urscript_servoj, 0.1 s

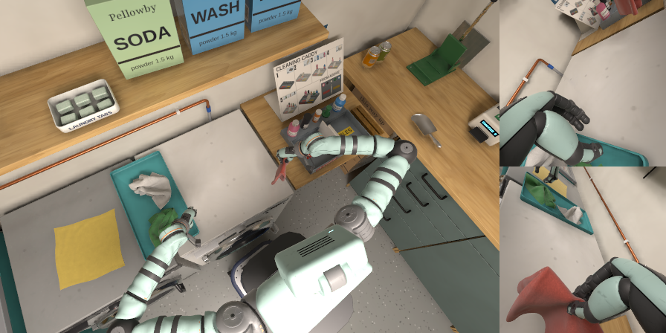R joints 51 96 -52 129 98 -48 25, 403 -269 190, 0 0 -100, 77 63 0, 0, tips 12 28 105, 18 41 105, 4 40 106. L joints 62 75 -65 124 83 -53 37, 430 174 142, 0 0 -100, -69 72 0, 30, tips 13 -18 105, 18 -61 105, 3 -61 105. Torso joints 303. Base. Camera 143 163 1234, 28 -27 -92, -60 -80 4
servoj([0.8845, 1.6803, -0.9082, 2.2537, 1.7119, -0.8461, 0.4297]) # right
rq_move(255) # right
set_thumb([0.012, 0.028, 0.105]) # right
set_index([0.018, 0.041, 0.105]) # right
set_middle([0.004, 0.040, 0.106]) # right
servoj([1.0753, 1.3119, -1.1422, 2.1637, 1.4427, -0.9326, 0.6455]) # left
rq_move(159) # left
set_thumb([0.013, -0.018, 0.105]) # left
set_index([0.018, -0.061, 0.105]) # left
set_middle([0.003, -0.061, 0.105]) # left
set_torso([0.303])
set_base([0.000, 0.000, 0.0000])

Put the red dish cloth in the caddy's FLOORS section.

servoj([0.8099, 1.8466, -0.9068, 2.3009, 1.6807, -0.7230, 0.4680]) # right
set_thumb([0.013, 0.042, 0.101]) # right
set_index([0.017, 0.033, 0.101]) # right
set_middle([0.004, 0.035, 0.103]) # right
set_index([0.017, -0.061, 0.106]) # left
set_middle([0.003, -0.060, 0.105]) # left
